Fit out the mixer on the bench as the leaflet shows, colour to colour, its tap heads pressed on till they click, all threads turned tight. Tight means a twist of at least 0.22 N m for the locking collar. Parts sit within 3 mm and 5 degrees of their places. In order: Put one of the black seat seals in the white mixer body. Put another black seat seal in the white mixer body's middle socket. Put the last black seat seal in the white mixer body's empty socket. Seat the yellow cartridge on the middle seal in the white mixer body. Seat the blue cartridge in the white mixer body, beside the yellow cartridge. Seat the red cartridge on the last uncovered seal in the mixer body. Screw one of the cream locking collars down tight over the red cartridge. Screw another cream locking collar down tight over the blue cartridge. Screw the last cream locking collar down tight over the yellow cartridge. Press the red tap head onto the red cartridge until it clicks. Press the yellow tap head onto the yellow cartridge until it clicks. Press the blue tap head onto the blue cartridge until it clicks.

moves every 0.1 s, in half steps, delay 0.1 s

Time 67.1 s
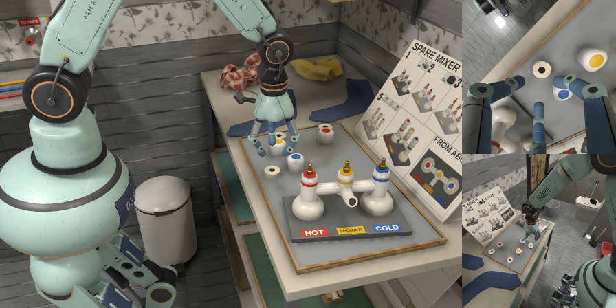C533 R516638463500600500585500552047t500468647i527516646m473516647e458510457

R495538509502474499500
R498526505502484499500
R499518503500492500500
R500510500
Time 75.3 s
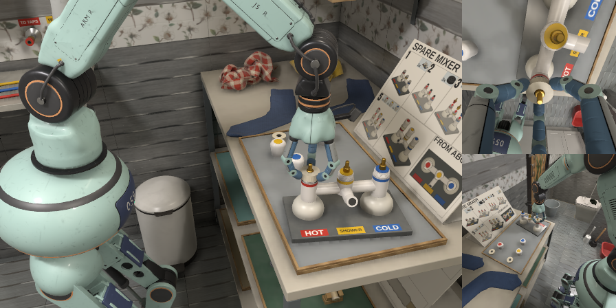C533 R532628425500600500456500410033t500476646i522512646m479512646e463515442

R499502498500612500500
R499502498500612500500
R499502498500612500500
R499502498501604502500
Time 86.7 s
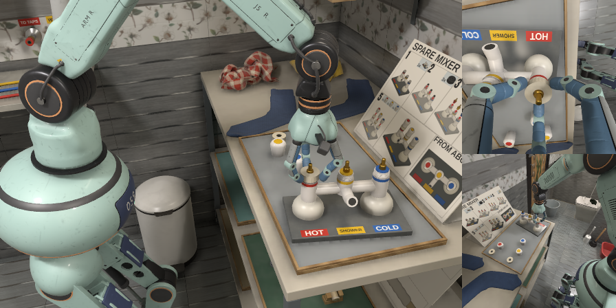C533 R532628425500600500411500546038t500473647i522513647m475514646e464515441

R500500500500546500500t500503499i496498499m504498499
R500502500500588500500t500509496i489493494m513493495
R500502500500606500500t500515493i481490490m520489491
R500500500500610500500t500519491i475488486m524486488
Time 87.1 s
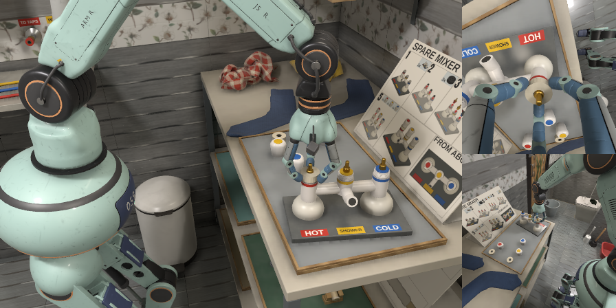C533 R532629425500600500431500572035t500475646i522511647m476514646e464515441

R500500500500612500500
R500498500500612500500
R500498500500610500500m522487488
R502498499500612500500
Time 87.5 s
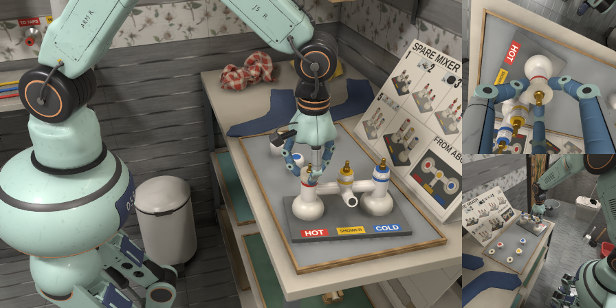C533 R532629425500600500517500599033t500476646i521511646m478513646e463515441

R502498499498612501500
R502500499499610503500
R502498499500610500500
R501498497500610500500
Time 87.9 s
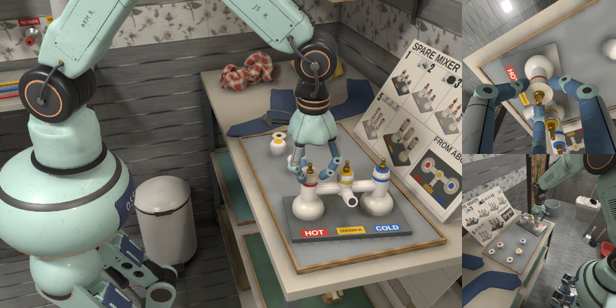C533 R532629425500600500585500553033t500476646i522511646m478513645e464515441

R501498497500610500500i474490486
R501498497500612500500
R501498497498610501500
R501498497498610501500
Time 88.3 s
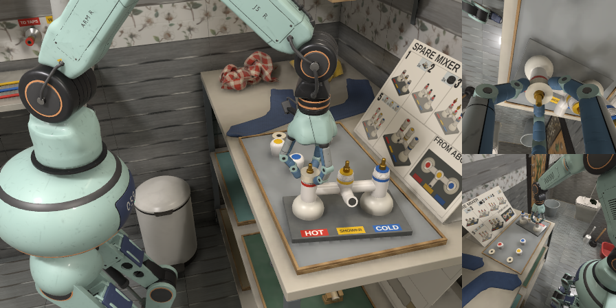C533 R532629425500600500599500483033t500476646i522511646m478513645e464515441

R498498496500610500500
R498498496500610500500
R498498496501612502500
R498498496501610502500t500517493i474491486m521486489
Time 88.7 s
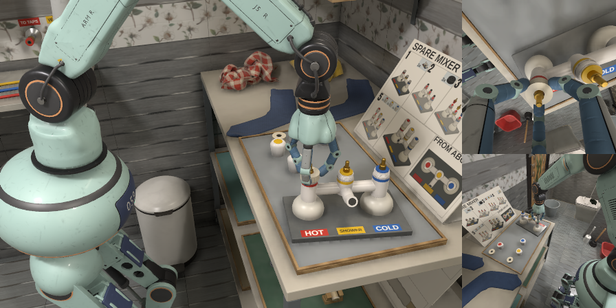C533 R532629425500600500554500416033t500476646i521511646m478513645e464515442

R498498496500610500500
R496498497498610501500
R496498497499612503500
R497500499501610502500
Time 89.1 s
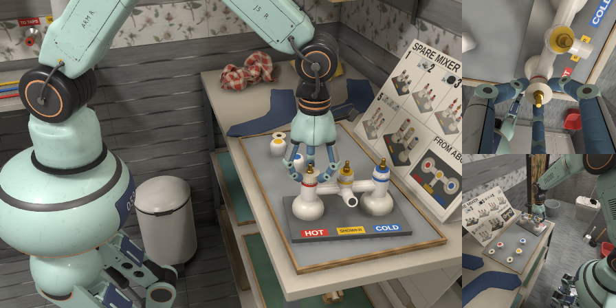C533 R532629425500600500475500403033t500475646i521511646m477512646e464515441

R497498499500610500500
R496498500500612500500m523488488
R496500500498612501500
R498498501499602503500
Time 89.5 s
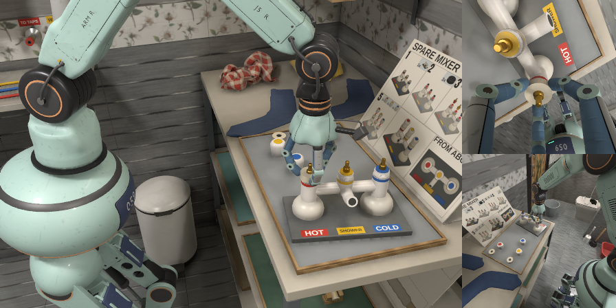C533 R532629425500600500407500464033t500476646i520512646m477512646e464515441

R498498501501564502500
R498498501500524500500
hold
hold
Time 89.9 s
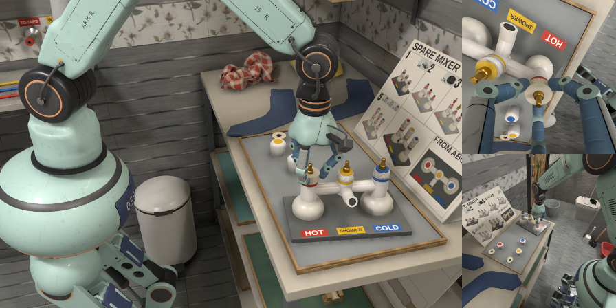C533 R532629425500600500400500502033t500476646i520512646m477512646e464515441

R498498501500498500500t500513494i481492491m518491492
Rt500505499i493497498m506497498
R498498501500498500500t500499500i501500500m499500500
R498500501500492500500t500497500i503502500m497502500
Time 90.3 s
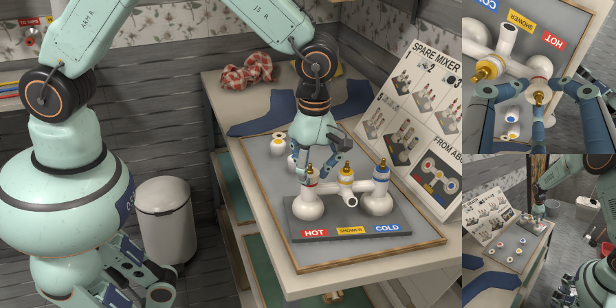C533 R532629425500600500400500501034t500475646i521512646m476512646e464515441

R498500501500456500500t500495500i504503500m496502500
R498500501500420500500
R500500500500402500500t500498500i502501500m499501500
R500500500500400500500t500499500i502501500m500501500
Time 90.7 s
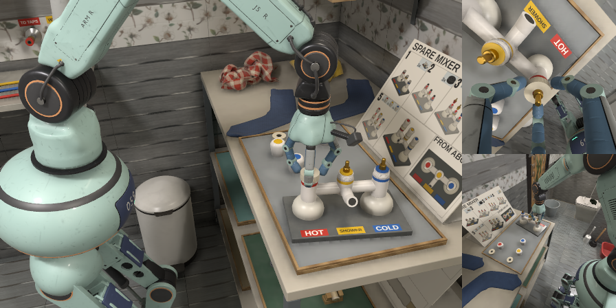C533 R532629425500600500408500462044t500470647i525514646m472514646e464515441

R500500500500398500500t500499500i502501500
R500500500502400499500i502501500m500501500
R500500500502400499500t500499500i502501500m500501500
R500500500500398500500t500499500
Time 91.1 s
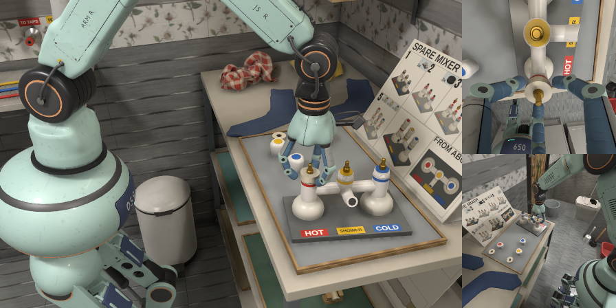C533 R532629425500600500468500405046t500469647i527515646m472515646e464515441

R500500500500400500500
R500500500500400500500
R500500500500400500500m500501500
R500500500502400499500
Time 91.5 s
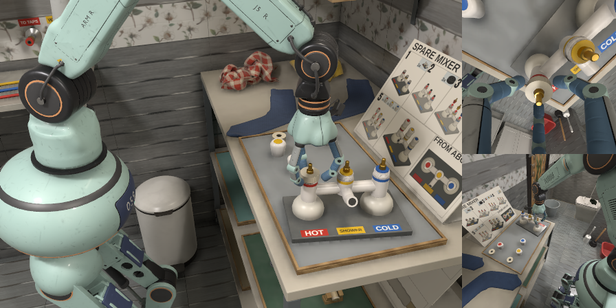C533 R532629425500600500534500406047t500468647i527516646m473515646e464515441

R500500500502400499500
R502500499500400500500
R500500500500400500500
R500500500500400500500t500501500
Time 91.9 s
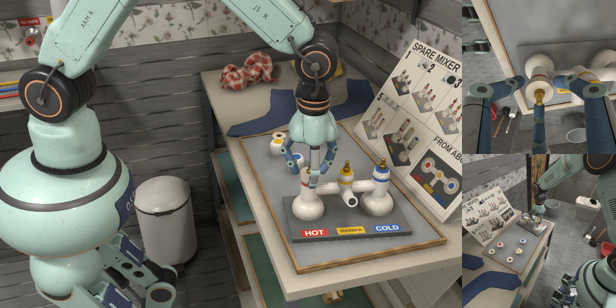C533 R532629425500600500589500454047t500468647i527516646m473516646e464515441

R500500500500400500500t500506498i493496498m507496498
R500500500500408500500t500505500i496498500m503498500
R500500500502442499500t500504500m503498500
R500500500502478499500t500503501i502501501m502499501
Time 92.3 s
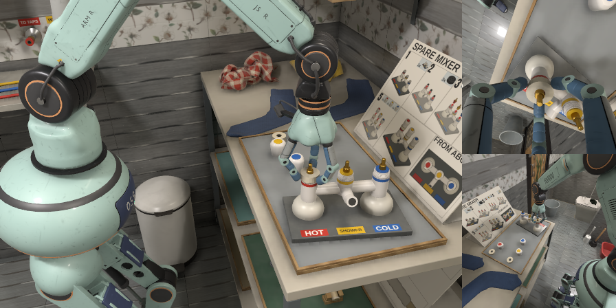C533 R532629425500600500598500522039t500473646i524515646m476514646e464515441

R500500500500494500500t500504501m503498501
R500500500498506501500t500504500
R500500500500540500500t500501500i499499500m501499500
R500500500500576500500t500507497i490494497m509495496
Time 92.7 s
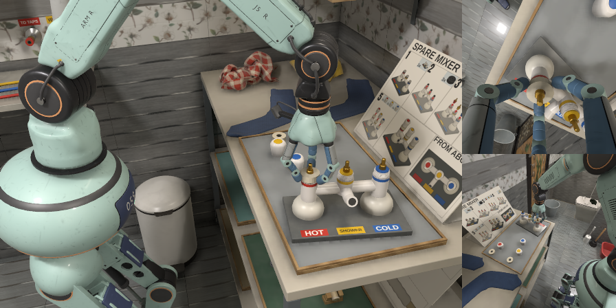C533 R532629425500600500598500521038t500475647i526515646m478514647e464515441

R501500502500592500500t500513494i482489493m516490492
R501502502500596500500t500515493i482490492m517489491
R500500500500596500500t500516493i481489491m518489490
R500500500500596500500t500518492i480488490m520488489
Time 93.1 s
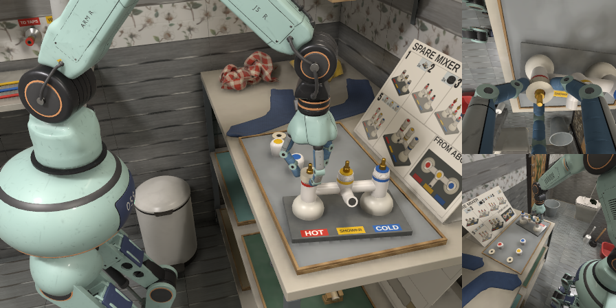C533 R532629425500600500589500455034t500476646i523514646m479512646e464515441

R502500499498596501500t500519491i478487488m522487488
R502500499498596501500
R502500499500596500500m521488488
R502498499500596500500
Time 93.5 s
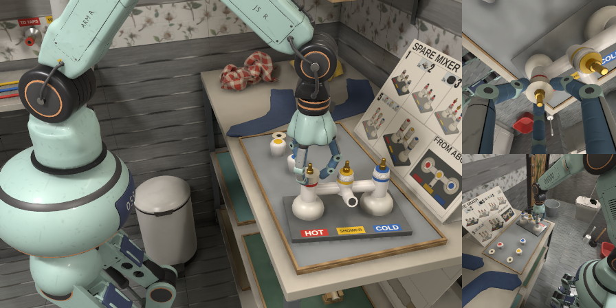C533 R532629425500600500537500407033t500476646i522513646m479512646e464515441

R502498499500596500500
R502500499500594500500
R501500497500582500500i479487489
R501498497500568500500
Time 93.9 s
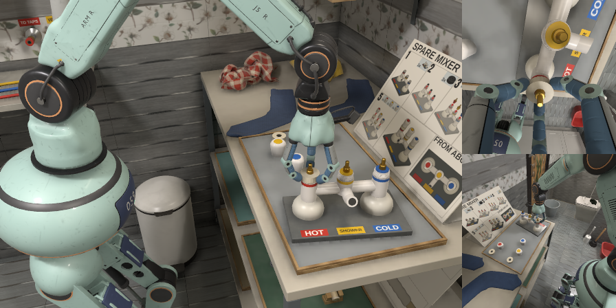C533 R532629425500600500468500405033t500476646i523513646m480512646e464515441

R503498496498554501500m519485488
R501500497498542501500i476492489m518482488
R501500497500524500500
Ri475496489m517480488
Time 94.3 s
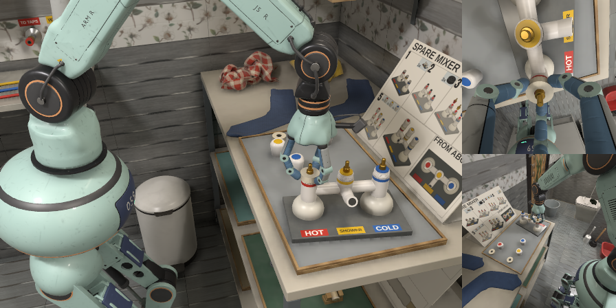C533 R532629425500600500437500423033t500476646i525508645m482515646e464515442

R500498496
Ri474497489m516479488
R500498496500506500500
R500498496500526500500i474498489m516478488
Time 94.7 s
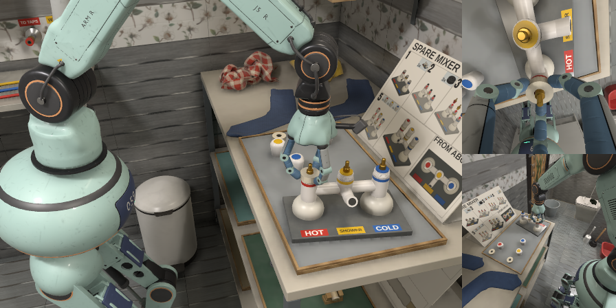C533 R532629425500600500435500424033t500476646i524509645m481514646e464515441

R501498497498544501500
R500498496498534501500
R500498496500514500500i473499489m516478487
hold
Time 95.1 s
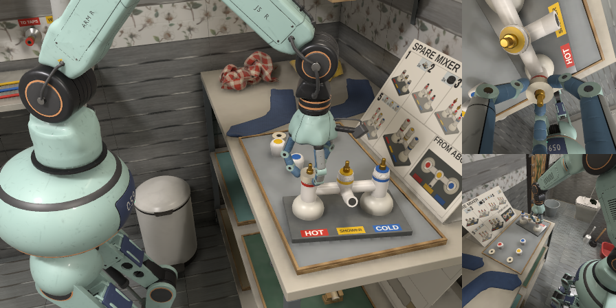C533 R532629425500600500421500439033t500476646i524508645m480514646e464515442

Ri473501489m516477487
Rt500515494i480497493m515485491
Rt500505498i493500498m505494498
Rt500499500i501501500m500501500
Rt500497500i502502500m497502500
Rt500496500i504504500m496502500
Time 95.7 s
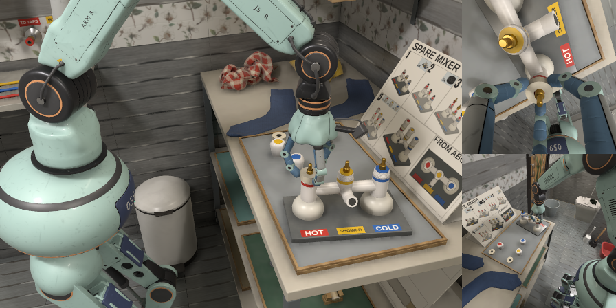C533 R532629425500600500420500440037t500473647i526508646m479515646e464515441

R499500498t500495500i504506501m494502500
Rt500495500i501505501m495501500
Rt500497500i500504501
Ri499503500
